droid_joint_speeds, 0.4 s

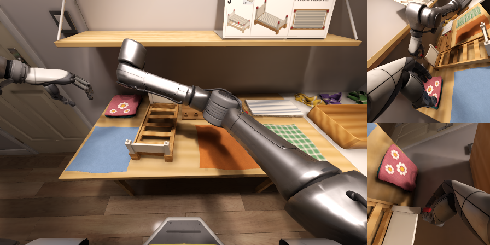R joints 83 2 -54 74 27 -81 7, 733 201 976, 54 -34 -77, 53 85 0, 5, tips 16 35 133, 17 65 135, 7 48 68, -11 47 60. L joints 14 101 0 118 118 -50 -27, 544 416 992, 22 -5 -97, -60 78 -18, 49, tips 13 -18 134, 25 -84 135, 6 -83 135, -11 -84 131. Torso joints 574. Base. Head 0 45. Camera 135 4 1275, 70 0 -71, 0 -100 0

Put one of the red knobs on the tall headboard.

[0.01, 0.00, 0.01, -0.01, 0.01, 0.00, 0.00, 1.00, -0.003, -0.021, 0.008, -0.003, 0.019, 0.007, 0.000, 0.000, 0.000, 0.000, 0.000, 0.000, -0.01, 0.01, 0.01, 0.00, 0.00, 0.01, 0.00, 0.53, 0.000, 0.000, 0.000, 0.000, 0.000, 0.000, 0.000, 0.000, 0.000, 0.000, 0.000, 0.000, 0.000, 0.000, 0.000, 0.000, 0.00, 0.00]
